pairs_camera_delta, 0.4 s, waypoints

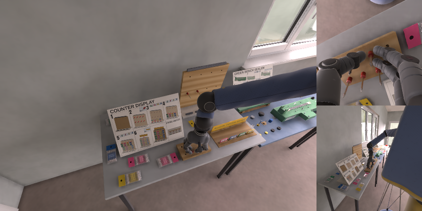R 207 258 825, 1 71 70, -99 -11 12, 14, tips 0 -19 176, 15 18 178, -15 18 178. Base. Camera 1597, 0 -71 -71

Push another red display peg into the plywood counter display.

position x=+0 y=+4 z=+4 rotation rx=+0.3 ry=-0.1 rz=+0.1 thumb thumb_x=+0 thumb_y=+1 thumb_z=+0 index index_x=+0 index_y=-2 index_z=+0 middle middle_x=+0 middle_y=-2 middle_z=+0 | base forward=+0 left=+0 turn_left=+0.0
